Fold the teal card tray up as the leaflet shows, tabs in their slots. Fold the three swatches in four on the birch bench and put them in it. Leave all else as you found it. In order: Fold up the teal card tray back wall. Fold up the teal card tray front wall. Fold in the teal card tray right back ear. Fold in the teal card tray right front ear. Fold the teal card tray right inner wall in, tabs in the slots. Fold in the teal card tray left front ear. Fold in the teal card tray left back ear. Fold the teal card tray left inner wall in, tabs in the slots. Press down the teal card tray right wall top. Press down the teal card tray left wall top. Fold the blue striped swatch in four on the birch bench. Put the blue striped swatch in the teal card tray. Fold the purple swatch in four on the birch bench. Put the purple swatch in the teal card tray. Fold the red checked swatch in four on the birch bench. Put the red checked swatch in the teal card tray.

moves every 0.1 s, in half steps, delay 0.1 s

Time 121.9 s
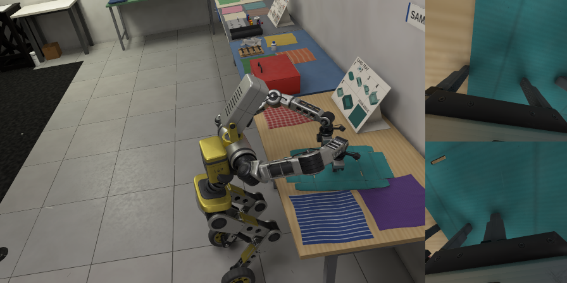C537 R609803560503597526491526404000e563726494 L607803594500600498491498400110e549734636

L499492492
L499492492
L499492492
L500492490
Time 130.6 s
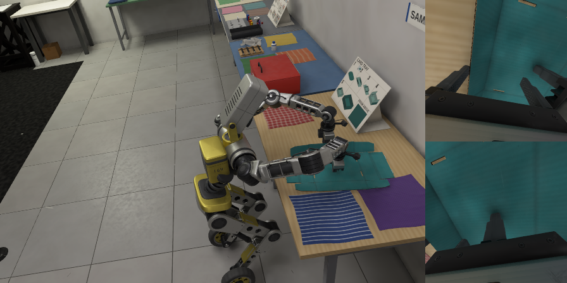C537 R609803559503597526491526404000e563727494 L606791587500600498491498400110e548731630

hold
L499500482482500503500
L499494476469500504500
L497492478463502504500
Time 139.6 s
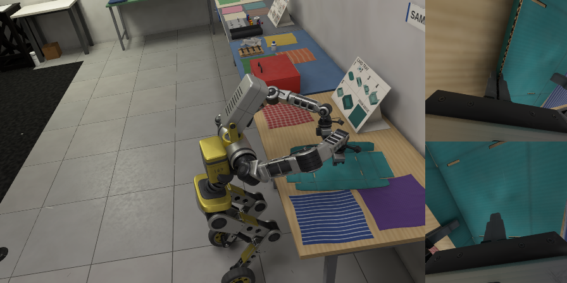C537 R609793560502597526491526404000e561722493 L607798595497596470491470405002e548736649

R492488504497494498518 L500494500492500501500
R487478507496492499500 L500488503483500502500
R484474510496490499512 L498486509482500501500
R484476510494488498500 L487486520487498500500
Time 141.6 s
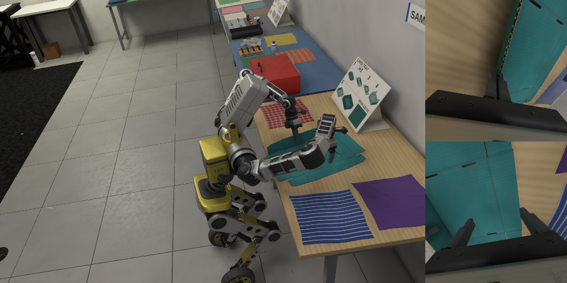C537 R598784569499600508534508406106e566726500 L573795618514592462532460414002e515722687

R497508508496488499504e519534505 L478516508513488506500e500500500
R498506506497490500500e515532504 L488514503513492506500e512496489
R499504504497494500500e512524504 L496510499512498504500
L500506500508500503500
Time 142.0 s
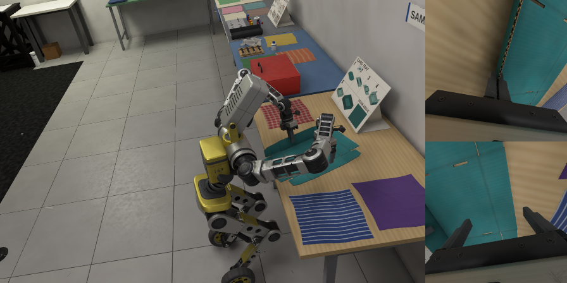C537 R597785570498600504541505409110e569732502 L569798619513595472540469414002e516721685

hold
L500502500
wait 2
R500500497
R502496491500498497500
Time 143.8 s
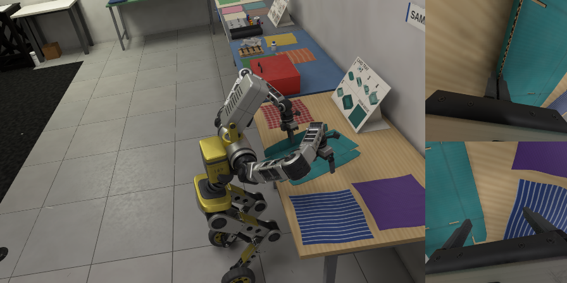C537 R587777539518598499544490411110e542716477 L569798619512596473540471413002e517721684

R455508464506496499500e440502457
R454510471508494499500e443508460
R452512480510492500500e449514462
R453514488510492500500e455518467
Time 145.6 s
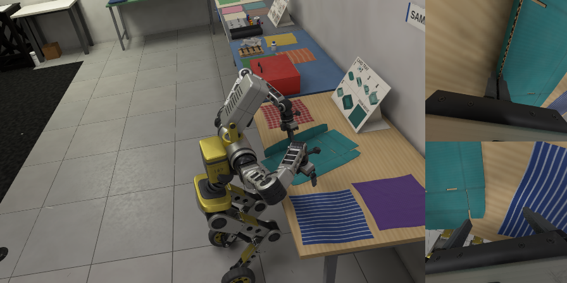C537 R566783532517597518555506416110e520725460 L569798619512596473540471413002e517721684

R513496490510510500500
R516494490512512502500e491528485
R517492488515514504500e490530484
R519494489518514504500e491538483
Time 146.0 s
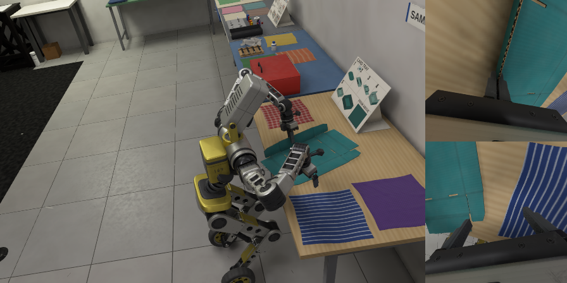C537 R569782530518595524547513413110e518731457 L569798619512596473540471413002e517721684

R522496489520516503500e495548483
R522498492519516505500e501554483
R522498495521514506500e506554487
R524502499524512509500e513562490
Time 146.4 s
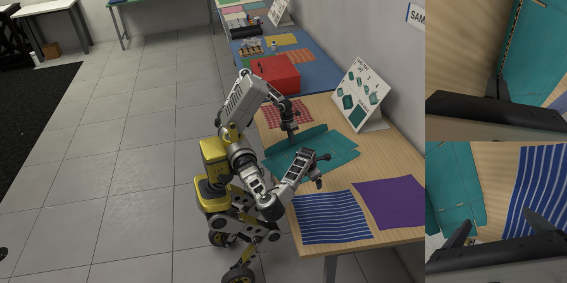C537 R574781528518591536536528411110e518743453 L569798619512596473540471413002e517721684

R525504504523510510500e521562493
R524506511521506512500e530562498
R524508521523504513500e537562504
R524508531520500513500e545558511 Le501498498
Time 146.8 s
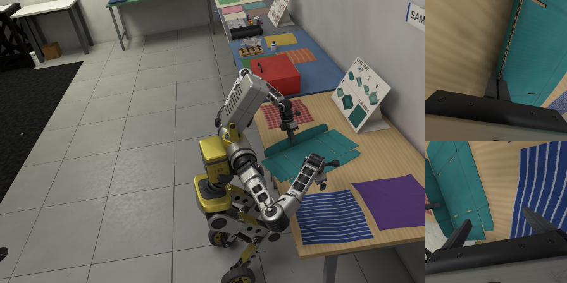C537 R579782530513585551528546416110e524757453 L569798619512596473540471413002e517721684

R523508539517496514500e555550518
R523506549514492514500e564540525
R519510556510490513500e569534535
R515506561504488511500e570522538
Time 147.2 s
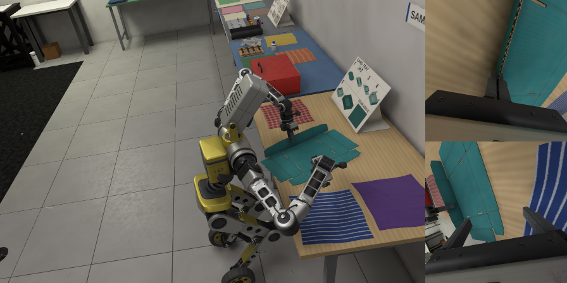C537 R584784539502579561525559423110e537766458 L569798619512596474540471413002e517721684

R514504562500486510500e574508546
R511502563494484511500e571492546
R509502563489484507500e570484553
R507500559485484503500e563476553
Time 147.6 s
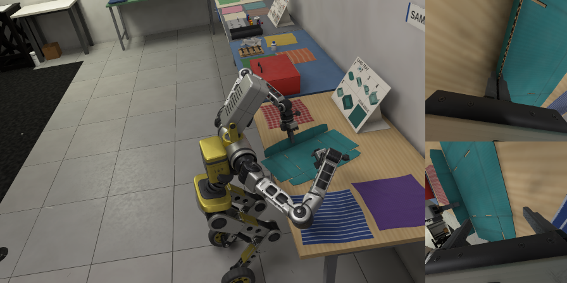C537 R586785553488580559529560425110e553766469 L569798619512596474540471413002e517721684

R506500553482486501500e557460553
R507500546477488500500e550452555 Le502506501
R509498540477490497500e542450554
R509496533475492496500e534446553
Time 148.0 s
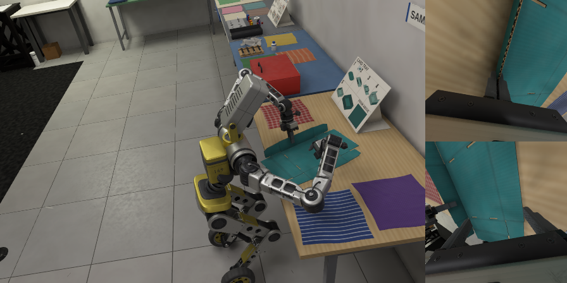C537 R588785565482588545536548420110e565756481 L569798619512596474540471413002e517721684

R511496524473494492500e527442552
R512494517475496490500e520442549
R514492511475498490500e512444543
R515490507477500490500e507448539
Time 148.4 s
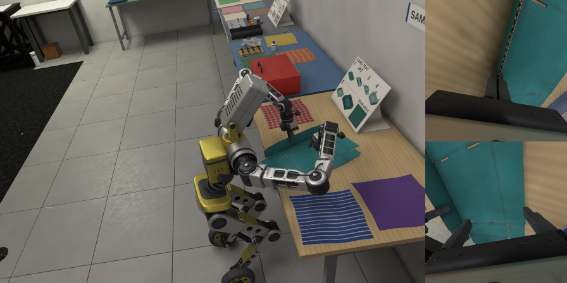C537 R590784570486596526542529414110e569743492 L569798619512596473540471413002e517721685

R515490504479502488500e503452535
R516490500480502489500e499458530
R514490498483502492500e498466524
R510492497488502493500e498472519
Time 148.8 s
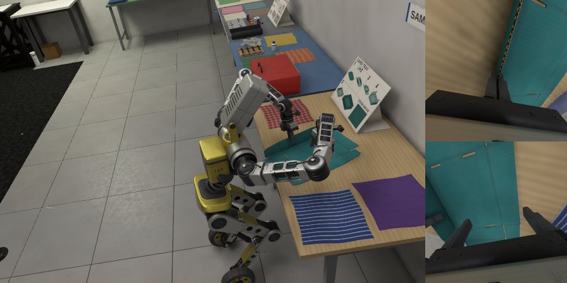C537 R593781570494599510543512410110e569734499 L569798619512596473540471413002e517721685

R507494498492502494500e497480513
R506496499495502496500
R503498500
hold
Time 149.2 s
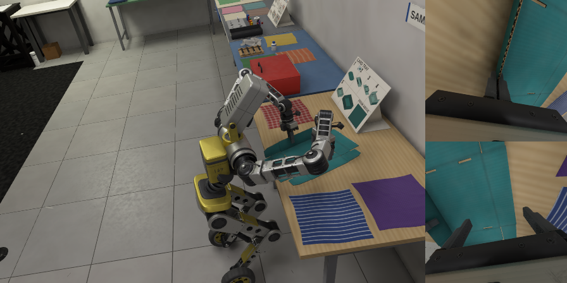C537 R595780570498600505542505409110e569732501 L569798619512596473540471413002e517721685

hold
L500502500500500500514
R500506500
R500510500 L500500500500500500510
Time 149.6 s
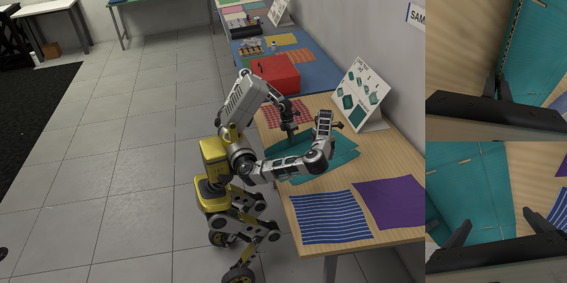C537 R595780570498600505542505409110e569732501 L568799619512596473540471413016e517721685

R500516500 L498486506
R500520500 L496472512
R499522502 L494458513
R500522500 L495450509500500500496
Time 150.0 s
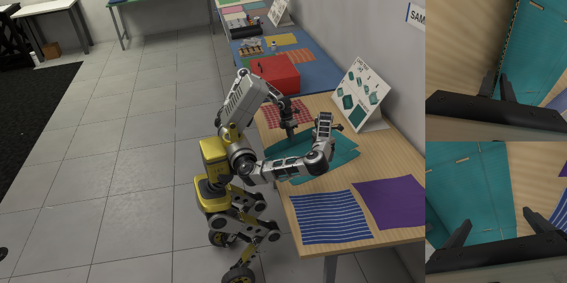C537 R595784570498600505542505409110e569733500 L568793621512596473540471413017e513720686

R500520500 L502450501
R500522500 L507458491500500500495
R500522500 L516476477502500501500
R500522500 L522492466505500504493
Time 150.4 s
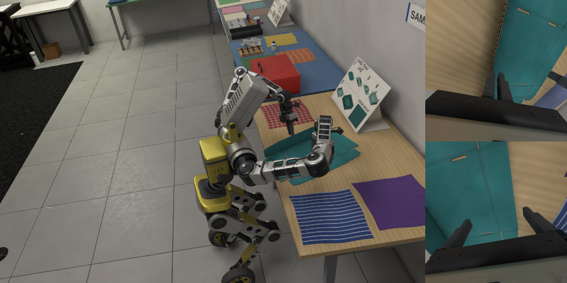C537 R595789570498600505542505409110e570735500 L569784619513596474540471413007e513718684

R500522500 L528504458505500504500
R500522500 L533510455506500502500
R500520500 L536518455506500502500
R500520500 L534526458504500501500e545498446
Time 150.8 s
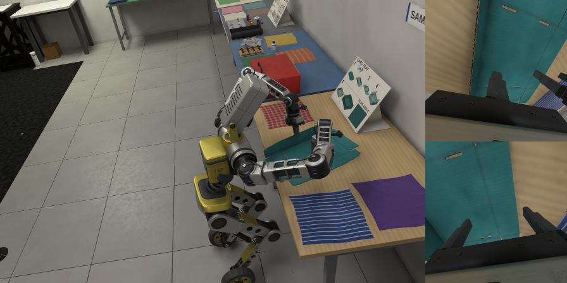C537 R595794570498600505542505409110e571737500 L576786610510597478541476412000e524716674

R499522502 L530536462504500501500
R499522502 L528542468
R500522500 L519548479502500501500
R500520500 L507548491
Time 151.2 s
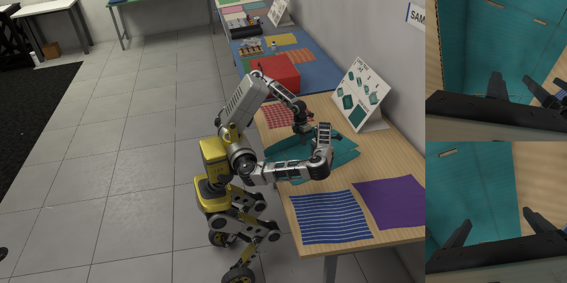C537 R595799570498600505542505409110e571740500 L582795603508598481541479411000e532718665

R500516500 L502542497
R500512500 L500534500
R500512500 L502522501
R499514502 L500516500
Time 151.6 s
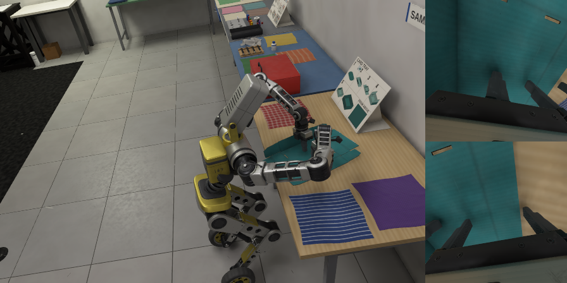C537 R595802570498600505542505409110e572741500 L582803603509598481541479411000e535721664

R500514503e502498507 L500514500
R500512503 L500516500
L500518500
R499506502 L500520500
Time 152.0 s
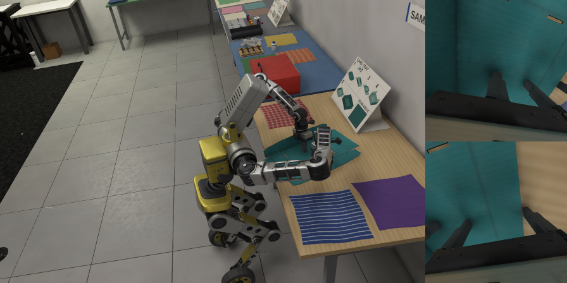C537 R595804571498600505542505409110e572741500 L582803603509598481541479411000e535721664

hold
hold
R498506506
R497506508
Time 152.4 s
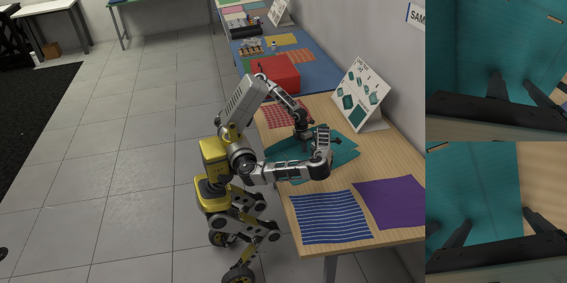C537 R594804571499600504542504409110e572741501 L582803603509598481541479411000e535721664

R496504512
R496504512
R496504512
R494502513
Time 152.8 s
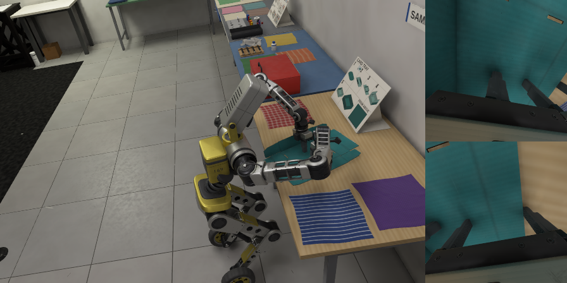C537 R594804571499600503542503409110e572740502 L582803603509598481541479411000e535721664

R494500513
R494494513
R494488513
R493484515
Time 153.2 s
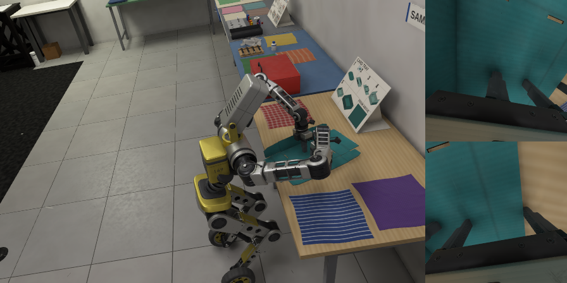C537 R594803571499600503542503409110e572740502 L582803603509598481541479411000e535721664

R493480515
R493478518
R491474521
R490472523508498503500
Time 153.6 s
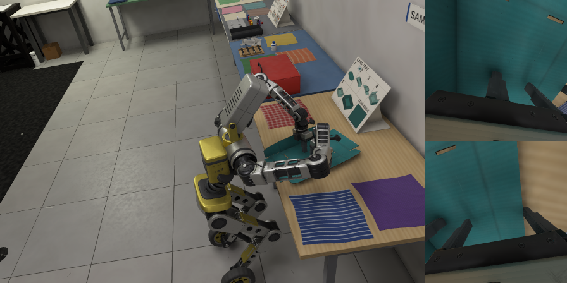C537 R594799572499600503541503409110e572738502 L582803603509598481541479411000e535721664

R489472527509498505500
R489474527509500505500
R489478527511500506500
R489482527513498506500
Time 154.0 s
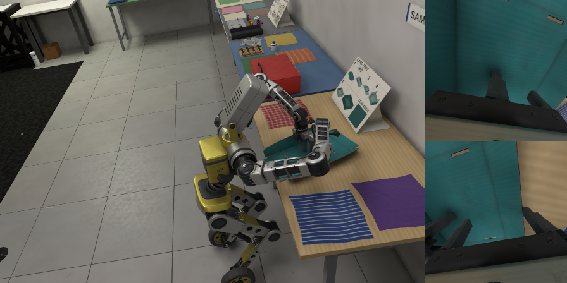C537 R592793575497600507541507409110e572737503 L582803603509598481541479411000e535721664

R488482528515498507500
R489486527518498509492
R492490519524498511500
R496492512528500512490
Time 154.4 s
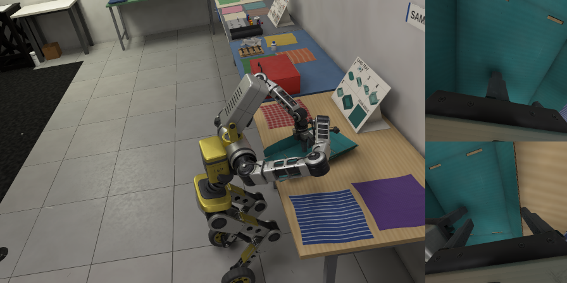C537 R591789579492598517541519411103e571738501 L582803603509598481541479411000e535721664

R498492509530500514500
R498496506527500514488
R500500503526500513500
R500502503524498511500
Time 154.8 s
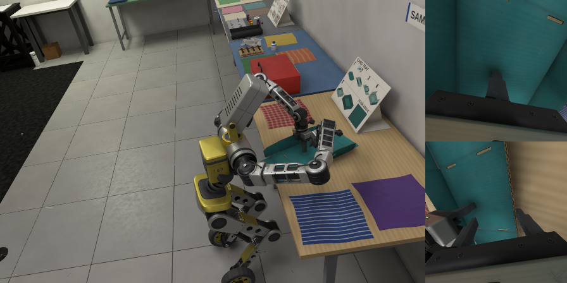C537 R590787579484592535538538416081e570743494 L582803603509598481541479411000e535721664

hold
R500502503508500503500
R499502504
hold
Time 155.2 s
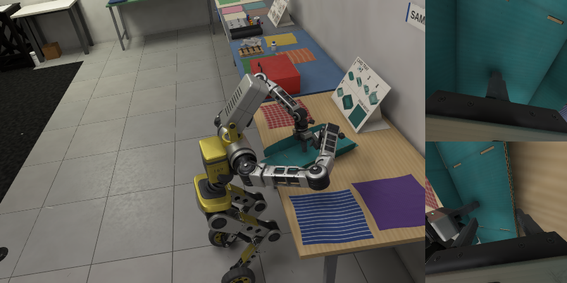C537 R591787579482589541538545419081e569745492 L582803603509598481541479411000e535721664

R499502504502500501487
R500504503506500505500
R502502501512500507486
R502504501515500507500
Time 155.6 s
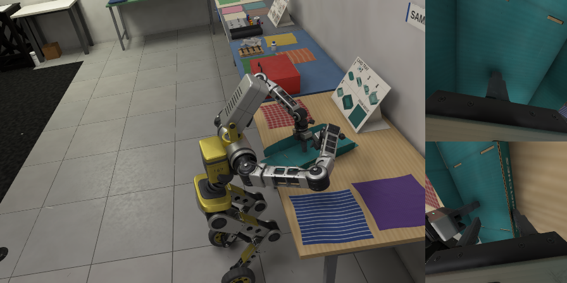C537 R591788579480588544536548420055e569747491 L582803603509598481541479411000e535721664

R500504503513500506487
R499508504513498506500
R498510506511498506488
R498516509
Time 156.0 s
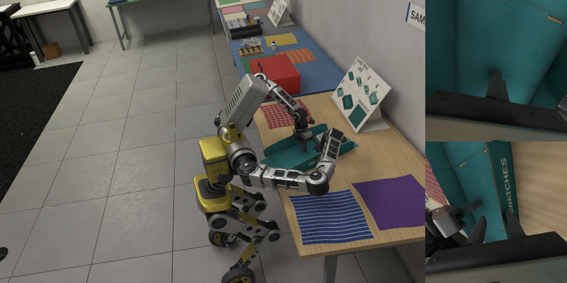C537 R590789579476583551535556425031e568750488 L582803603509598481541479411000e535721664

R497514513503500502497
R493518518
R491520518
R491522518
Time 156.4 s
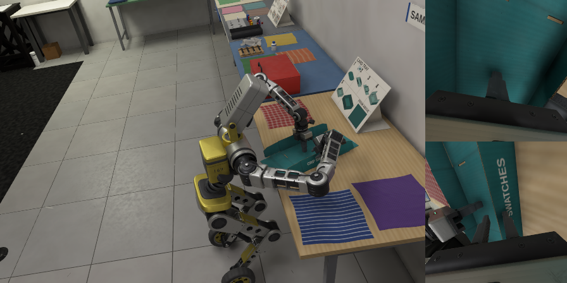C537 R589791582476582552534557426028e569751489 L582803603509598481541479411000e535721664

R492524517
R494524513
R495524509
R495526509
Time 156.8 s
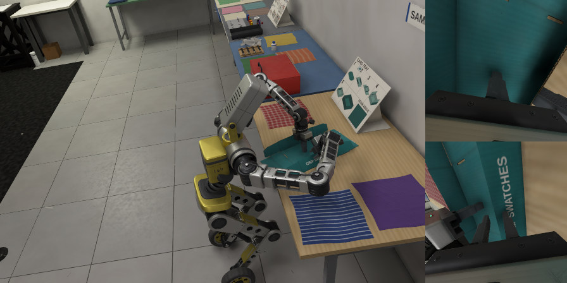C537 R588794584477582553534558426027e570752491 L582803603509598481541479411000e535721664

R497528508
hold
R498524506
Re502498504
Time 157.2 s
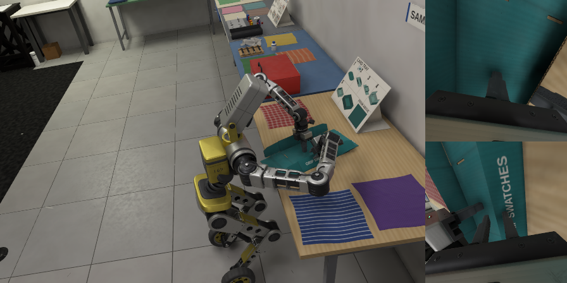C537 R588795585476582553534558426027e570753491 L582803603509598481541479411000e535721664

hold
hold
hold
hold
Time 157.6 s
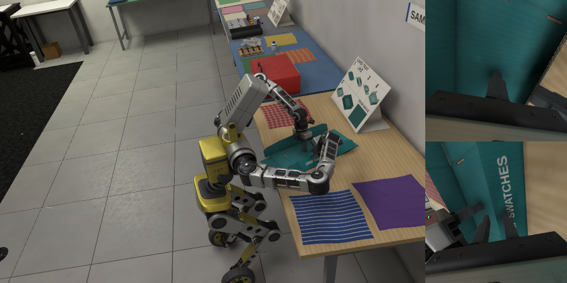C537 R588795585476582553535558426027e570751491 L582803603509598481541479411000e535721664

hold
hold
hold
hold
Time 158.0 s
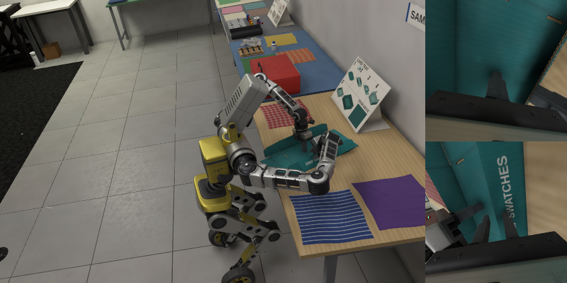C537 R588795585476582553535558426027e570752491 L582803603509598481541479411000e535721664

hold
hold
R499508502497500500500
R500498500496500499500
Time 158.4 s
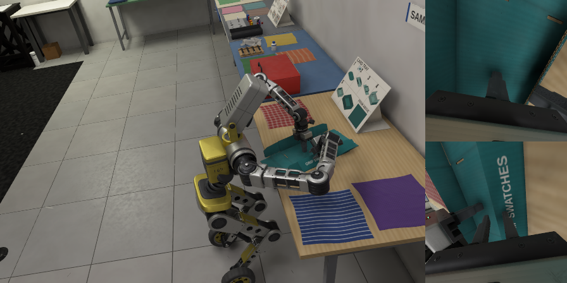C537 R588795585477582552535557425028e570751491 L582803603509598481541479411000e535721664

R502490494491500498500
R506486489488500496500
R508486483487500494500
R512486479485500493500
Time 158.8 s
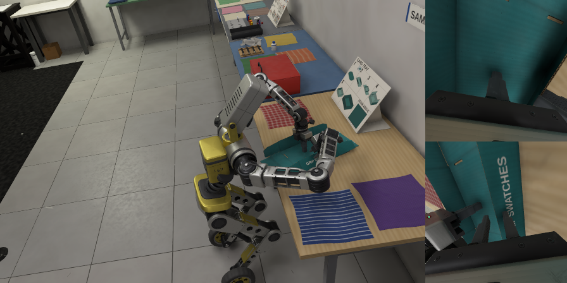C537 R589792582480587545536549421028e570747492 L582803603509598481541479411000e535721664

R512490479482498493500
R512494479484498495505
R512498479487500494500
R511506476488502493503
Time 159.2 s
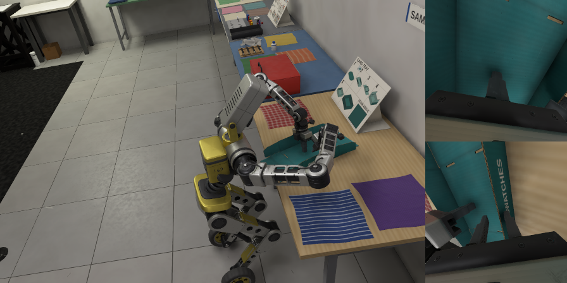C537 R591790577484593534539538416033e570744493 L582803603509598481541479411000e535721664

R504530470487500494500
R497550465488500496500
R490542471492500497500
R487518482
